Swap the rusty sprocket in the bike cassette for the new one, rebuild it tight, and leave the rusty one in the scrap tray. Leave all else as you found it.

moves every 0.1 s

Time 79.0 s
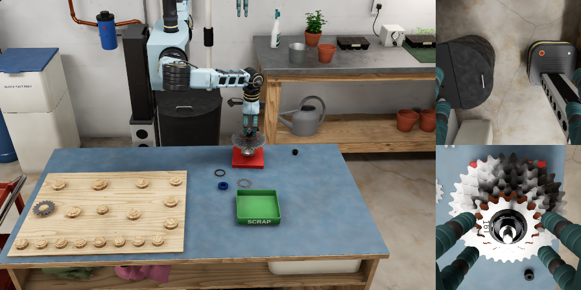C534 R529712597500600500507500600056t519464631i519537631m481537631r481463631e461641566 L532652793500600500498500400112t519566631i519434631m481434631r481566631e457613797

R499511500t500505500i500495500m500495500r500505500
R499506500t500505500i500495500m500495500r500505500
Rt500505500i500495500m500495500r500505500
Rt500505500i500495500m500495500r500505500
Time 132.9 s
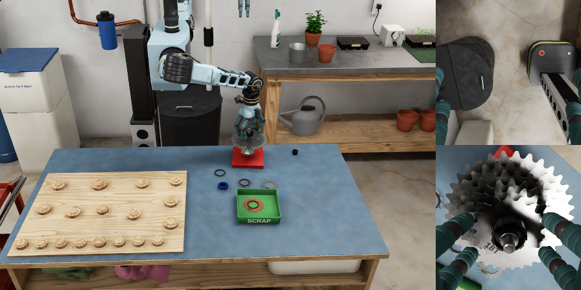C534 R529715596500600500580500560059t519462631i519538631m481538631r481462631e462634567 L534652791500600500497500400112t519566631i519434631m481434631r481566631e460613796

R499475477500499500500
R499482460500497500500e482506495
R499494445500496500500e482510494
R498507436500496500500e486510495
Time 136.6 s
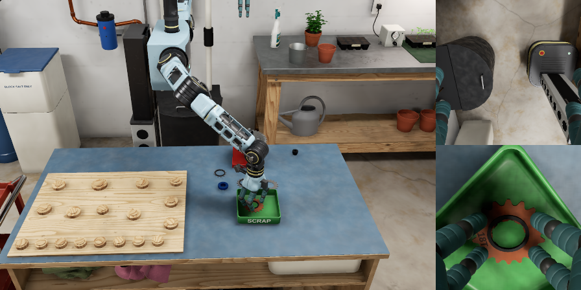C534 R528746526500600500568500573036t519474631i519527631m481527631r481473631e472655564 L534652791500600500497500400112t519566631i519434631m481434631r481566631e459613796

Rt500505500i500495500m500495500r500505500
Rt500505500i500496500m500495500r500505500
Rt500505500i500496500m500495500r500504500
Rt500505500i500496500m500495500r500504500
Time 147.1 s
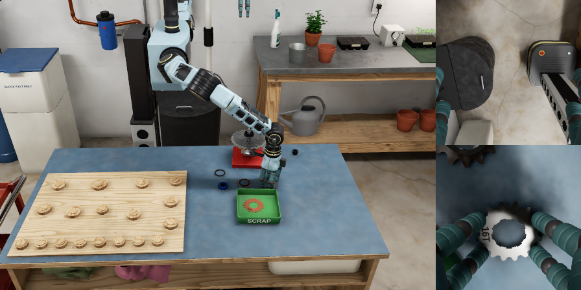C534 R547746555500600500546500589040t519473631i519529631m481529631r481472631e484650570 L534652791500600500497500400112t519566631i519434631m481434631r481566631e459613796

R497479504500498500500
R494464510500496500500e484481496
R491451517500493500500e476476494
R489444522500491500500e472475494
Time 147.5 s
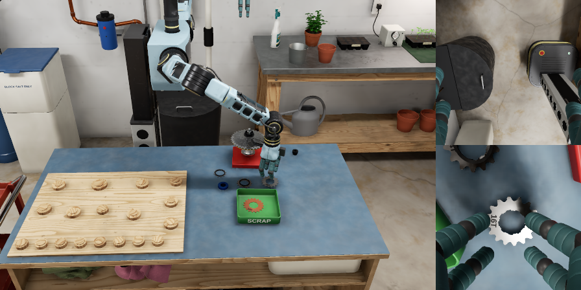C534 R545734558501600500541500591028t519477630i519521630m481522630r481479630e479645569 L534652791500600500497500400112t519566631i519434631m481434631r481566631e459613796

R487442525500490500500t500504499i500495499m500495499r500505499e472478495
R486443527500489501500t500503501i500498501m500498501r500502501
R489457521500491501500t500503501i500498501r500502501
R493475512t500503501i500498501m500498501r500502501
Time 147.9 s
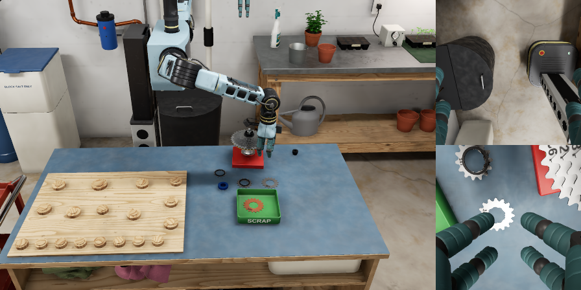C534 R542717566501600500530500595022t519480631i519519630m481520630r481482630e469638567 L534652791500600500497500400112t519566631i519434631m481434631r481566631e460613796

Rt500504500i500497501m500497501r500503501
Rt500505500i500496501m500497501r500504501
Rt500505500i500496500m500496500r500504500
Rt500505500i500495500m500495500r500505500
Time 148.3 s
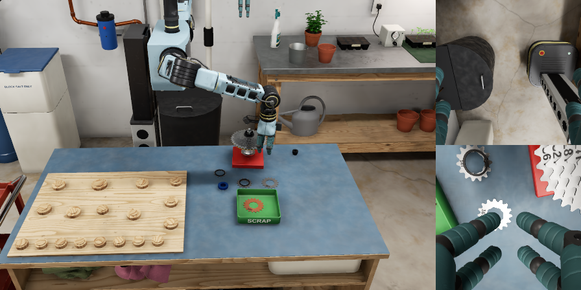C534 R542716567500600500529500596012t519486631i519514631m481516631r481486631e468638567 L534652791500600500497500400112t519566631i519434631m481434631r481566631e460613796

Rt500505500i500495500m500495500r500505500
Rt500505500i500495500m500495500r500505500
Rt500505500i500495500m500495500r500505500
R499500500t500496500i500505500m500503500r500495500
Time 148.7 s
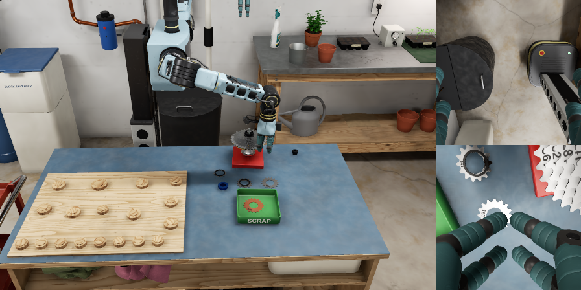C534 R542716567500600500529500596001t519492631i519509631m481510631r481491631e468638567 L534652791500600500497500400112t519566631i519434631m481434631r481566631e459613796

R502505496500499500500t500481500i500518500m500517500r500481500
R506512490500497500500t500470500i500529500m500528500r500470500
R511527483500494500500t500476500i500524500
R515540478500492500500
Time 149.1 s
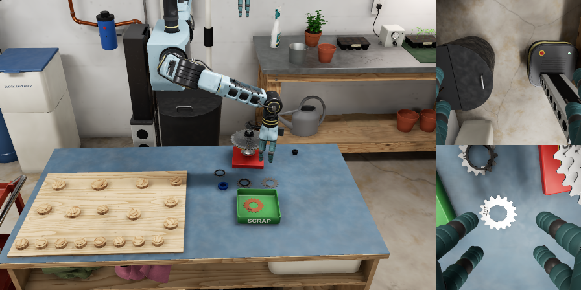C534 R544721563499600500525500597055t519463631i519535632m481535631r481465632e472639568 L534652791500600500497500400112t519566631i519434631m481434631r481566631e459613796

R514551480500491499500
R510554485499491499500m500503500
R504546491499492499500
R501533496499494499500
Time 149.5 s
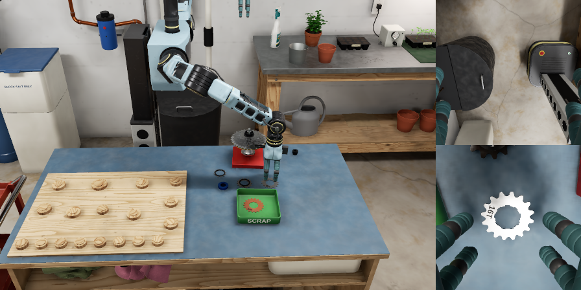C534 R548738558499600500515500599061t519461631i519539631m481539631r481461631e481646570 L535652791500600500497500400112t519566631i519434631m481434631r481566631e459613796

R499519499
hold
hold
hold
hold
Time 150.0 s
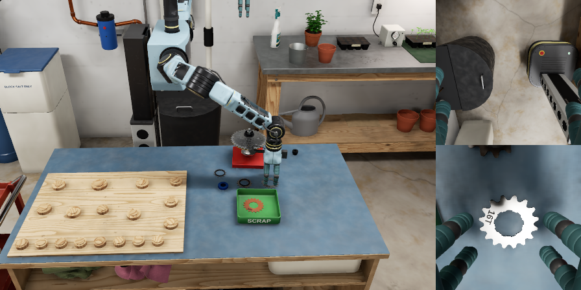C534 R548742558500600500513500599061t519461631i519539631m481539631r481461631e483648570 L534652791500600500497500400112t519566631i519434631m481434631r481566631e459613796

R499507501t500511500i500490500m500489500r500511500
R499514501t500503500i500496500m500496500r500504500
R499517501t500504499i500492499m500492499r500508499
R499514500t500505500i500495500m500495500r500505500
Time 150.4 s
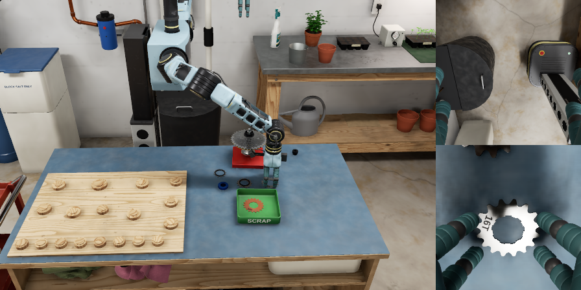C534 R548746558500600500513500599049t519467631i519532631m481532631r481468631e484649570 L534652791500600500497500400112t519566631i519434631m481434631r481566631e459613796

R499508500t500505500i500495500m500495500r500505500
Rt500505500i500496500m500496500r500504500
Rt500503499i500494499m500494499r500506499
Rt500504499i500492498m500492498r500508498
Rt500504499
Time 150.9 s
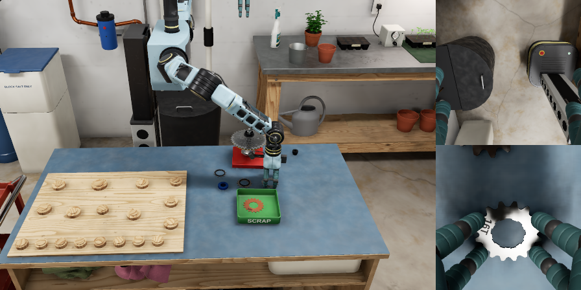C534 R548748558500600500513500599040t519472631i519528631m481528631r481471631e485650571 L534652791500600500497500400112t519566631i519434631m481434631r481566631e459613796

Rr500508499
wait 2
R499499501
R499498500
R499497500501500500500
R499495500
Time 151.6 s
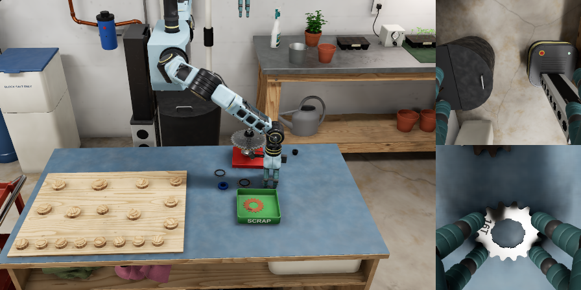C534 R548747558500600500513500599040t519472631i519528631m481528631r481472631e485650571 L534652791500600500497500400112t519566631i519434631m481434631r481566631e459613796

R499492501
R499490501
R498489501
R499488500
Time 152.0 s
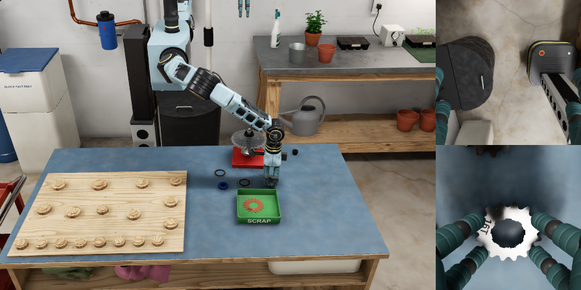C534 R548744558500600500513500599040t519472631i519528631m481528631r481472631e484649570 L534652791500600500497500400112t519566631i519434631m481434631r481566631e459613796

R499488500
R499488500
hold
hold
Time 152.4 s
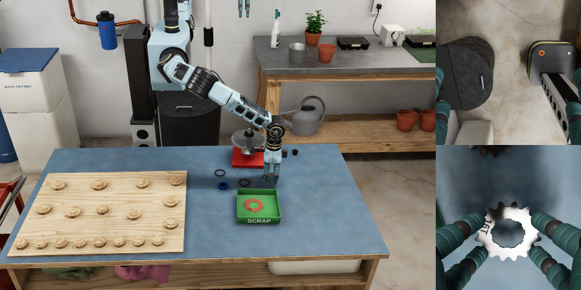C534 R548741558500600500513500599040t519472631i519528631m481528631r481472631e482648570 L534652791500600500497500400112t519566631i519434631m481434631r481566631e459613796

hold
hold
R499494500500499500500
R499488501500497500500
R498477502500495500500e494490499
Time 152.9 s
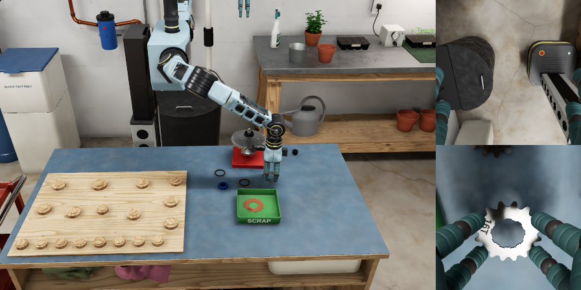C534 R548739558500600500511500599040t519472631i519528631m481528631r481472631e481647569 L534652791500600500497500400112t519566631i519434631m481434631r481566631e459613796

R497467503500493500500e490485499
R495459507500492500500e484484497
R493455512500491500500
R490454519500490500500
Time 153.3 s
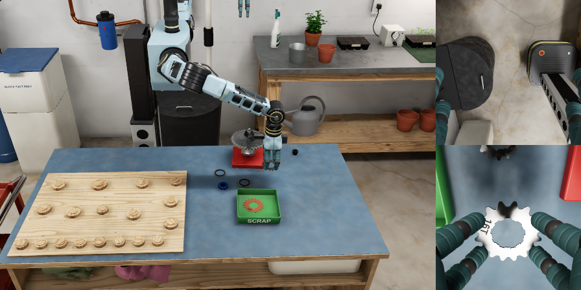C534 R546725561500600500502500600040t519472631i519528631m481528631r481472631e476642568 L534652791500600500497500400112t519566631i519434631m481434631r481566631e459613796

R487456524500490500500
R484460529500489500500
R481465533500489501500
R479472538500489501500
